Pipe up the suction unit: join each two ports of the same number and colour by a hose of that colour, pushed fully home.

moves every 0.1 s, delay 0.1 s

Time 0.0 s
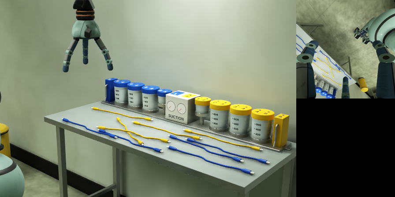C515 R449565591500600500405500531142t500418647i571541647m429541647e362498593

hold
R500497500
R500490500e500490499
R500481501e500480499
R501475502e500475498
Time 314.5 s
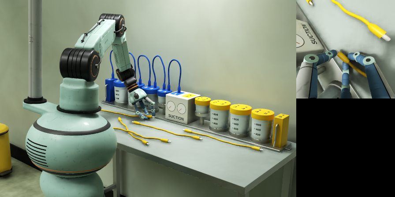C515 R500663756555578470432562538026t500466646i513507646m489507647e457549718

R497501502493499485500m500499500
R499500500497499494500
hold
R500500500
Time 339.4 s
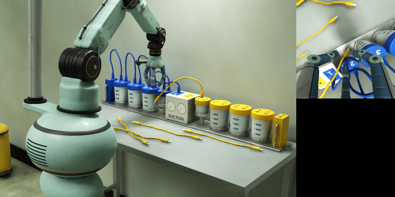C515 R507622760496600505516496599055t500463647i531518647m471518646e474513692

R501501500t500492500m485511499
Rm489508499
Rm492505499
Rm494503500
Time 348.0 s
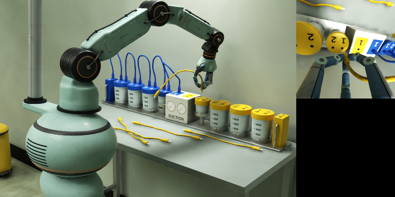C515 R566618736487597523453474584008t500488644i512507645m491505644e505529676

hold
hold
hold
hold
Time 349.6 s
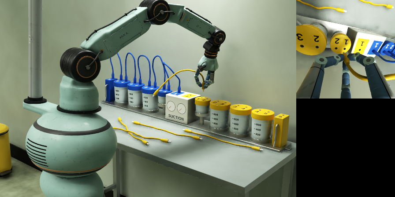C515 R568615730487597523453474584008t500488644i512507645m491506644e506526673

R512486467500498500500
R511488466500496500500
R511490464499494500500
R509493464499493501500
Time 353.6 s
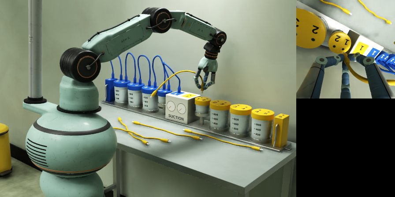C515 R566619736482597516433476570008t500488644i512508645m491505644e508536679

R499505497499503500500
R499507497499504501500
R499506497498504501500
R500507500
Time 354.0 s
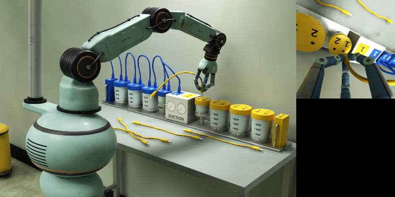C515 R566621735482597515437477574008t500488644i512508645m491505644e508536679

R500507504
R500507505500501500500
R500505504
R501505503
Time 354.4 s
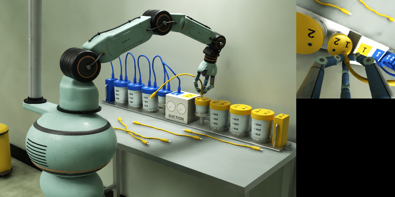C515 R566624737483597514438478575008t500488644i512508645m491505644e508539680

R501505503
hold
Rt500527481i465479468m532482469
Rt500530478i462477463m535480464
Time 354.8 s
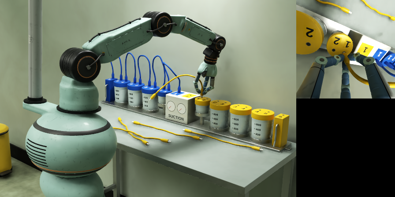C515 R566625737483597514438478575008t500488644i512508645m491505644e508540680

Rt500533475i460476457m538478458
hold
Rm538479458
hold
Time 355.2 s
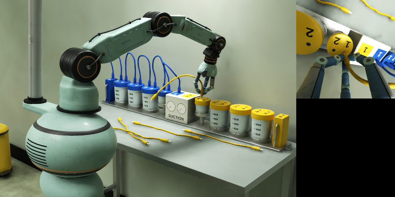C515 R566625737483597514438478575007t500489644i511508645m491504644e508540680

hold
hold
hold
hold
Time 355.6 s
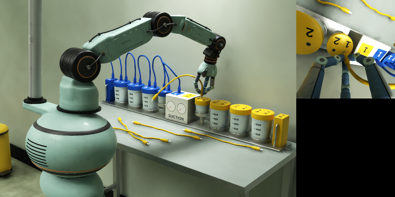C515 R566625737483597514438478575007t500489644i511508645m491504644e508540680

hold
hold
hold
R500503501
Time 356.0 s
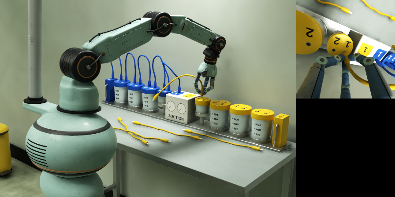C515 R566625737483597514438478575007t500489644i511508645m491504644e508540680

R499505500
R499505499
R500506499
hold
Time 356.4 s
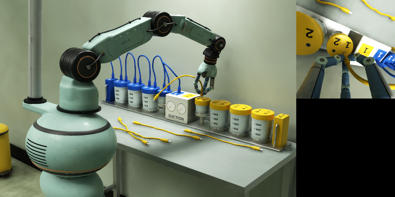C515 R566626737483597514437478575007t500489644i511508645m491505644e508540680

hold
hold
hold
hold
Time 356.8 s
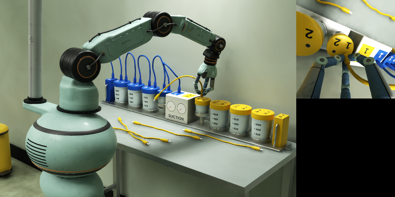C515 R566626737483597514438478575007t500489644i511508645m491505644e509540680

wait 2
R499505500
R499508500
R499511500
R499513500
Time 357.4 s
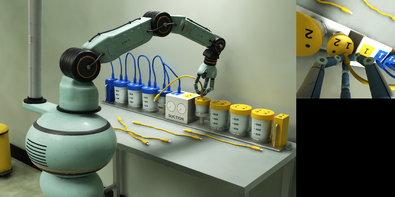C515 R566627737483597515437478575007t500490643i511509645m491505644e509540680

R499514501
R499515501
R498516501
R498516501
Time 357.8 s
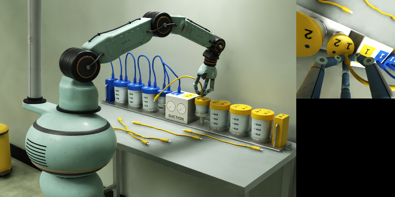C515 R566628736483597515437478575007t500490643i511509645m491505644e509541680

R498514502
R498515502
R499516502
R499517502
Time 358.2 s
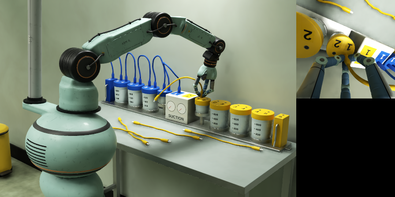C515 R566628736483597515437478575007t500490643i511509645m491505644e509541680

hold
R498517502
hold
hold
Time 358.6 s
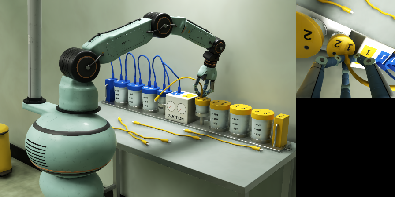C515 R566629736483597515437478575007t500491642i509512644m491504643e509541680

Rt500529478m537479461
R498514502t500523484i469477471m531483472
R498507502t500508496i488491493m512493493
R498500502t500499500i501500500m500500501
R498499502t500497500i502501500m498501500
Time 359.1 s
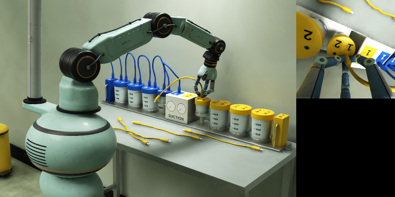C515 R566628736483597515437478575008t500490643i509512645m490504644e509541680

R498499502t500496500i503503500m497503500
R499493501t500488502i511504501m489508501
R500485500t500485503i511502501m487509502
R499475500i509500501m490506502
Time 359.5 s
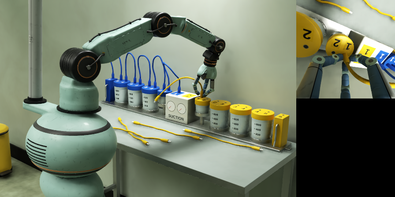C515 R566626737482597514438478575024t500480644i516515646m484509645e508539680

R495469502501500500500t500496501
R481468509502501500500t500500501i502499501
R467470516503503500500
R459471520504503499500i501499500
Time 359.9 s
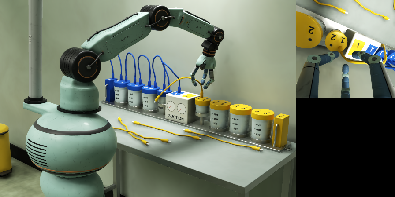C515 R560613740483597517438476575038t500473646i523514647m477513646e502527679

R457474521505503499500
R456480522506504500500
R455487522507505500500
R452493523508505499500
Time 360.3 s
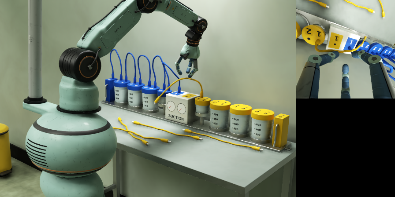C515 R542603750486596526443471576038t500473647i523513646m477513646e488511678

R452501520508506499500
R455515511508506500500
R459528501508505500500
R468537490506503499500
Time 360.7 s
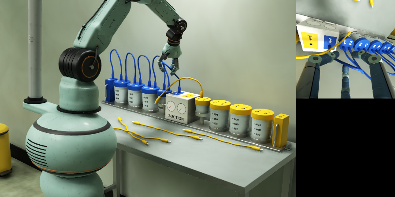C515 R522606757490592538449462577038t500473647i523513646m477513646e478503677

R476541484504502499500
R483536484503502500500
R488526488
R494514493m500501501
